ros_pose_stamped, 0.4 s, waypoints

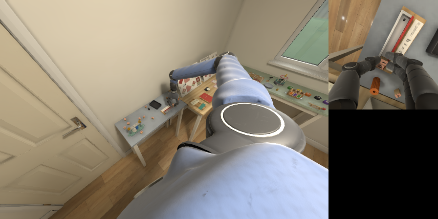R 658 -708 46, -6 2 -100, 92 39 -5, 12, tips 0 -18 176, 15 14 177, -15 19 178. Base. Head -43 49. Camera 114 -64 936, 48 -45 -76, -68 -73 0
pose: {position: {x: 0.6581, y: -0.7080, z: 0.0462}, orientation: {x: -0.551, y: -0.834, z: 0.007, w: 0.030}}
gripper: {position: 0.0121}
thumb: {thumb_x: 0.0000, thumb_y: -0.0182, thumb_z: 0.1764}
index: {index_x: 0.0152, index_y: 0.0138, index_z: 0.1773}
middle: {middle_x: -0.0152, middle_y: 0.0189, middle_z: 0.1783}
base: {forward: 0.0000, left: 0.0000, turn_left: 0.000}
head: {pan: -0.754, tilt: 0.852}

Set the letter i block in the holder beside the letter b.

pose: {position: {x: 0.6539, y: -0.7104, z: 0.0406}, orientation: {x: -0.551, y: -0.834, z: -0.023, w: -0.017}}
gripper: {position: 0.0000}
thumb: {thumb_x: 0.0000, thumb_y: -0.0146, thumb_z: 0.1752}
index: {index_x: 0.0152, index_y: 0.0145, index_z: 0.1772}
middle: {middle_x: -0.0152, middle_y: 0.0132, middle_z: 0.1764}
head: {pan: -0.753, tilt: 0.851}
